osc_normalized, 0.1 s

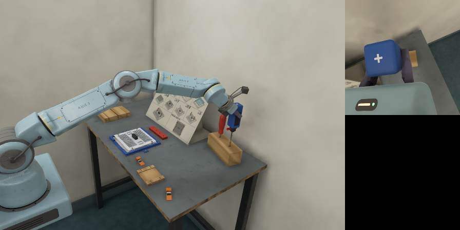R 878 -204 1039, 74 -18 -65, -25 -97 -1, 41. Base. Camera 71 -796 1481, 55 72 -43, 81 -59 4

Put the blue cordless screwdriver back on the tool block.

[-0.001, 0.002, -0.072, 0.000, 0.000, 0.000, 0.11, 0.000, 0.000, 0.000]
